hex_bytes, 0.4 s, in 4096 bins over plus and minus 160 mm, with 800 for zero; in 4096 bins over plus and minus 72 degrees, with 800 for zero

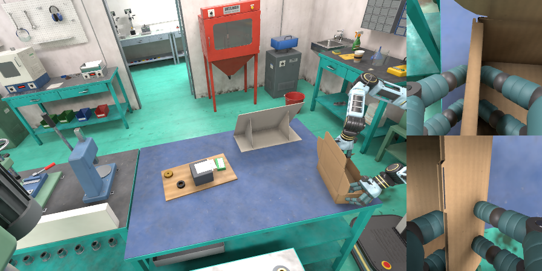R 613 828 838, -1 99 12, -1 -12 99, 0, tips 19 -9 129, 19 7 127, -19 4 126, -19 -10 129. L 570 902 624, -75 66 -1, -2 -1 100, 4, tips 18 10 128, 19 -10 129, -19 -11 129, -19 9 127. Base. Camera 936, -8 58 81, 99 13 0

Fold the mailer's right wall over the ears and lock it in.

7ECA6763D9428BF8239B180A68282180097B82B8009C58388006A68207FA8157F87D5800824FFF800800800800800800800800800800800800800800800
